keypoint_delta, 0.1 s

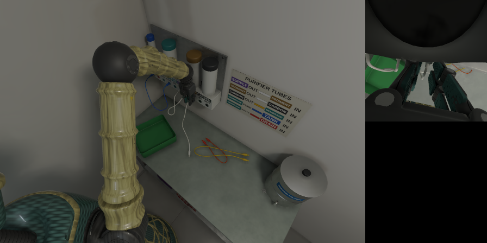R -17 840 737, 7 100 6, 76 -1 -65, 22. Base. Camera 1174, -6 82 57, 100 7 0

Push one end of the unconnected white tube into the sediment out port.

R499499498495501505504501498 B500500500
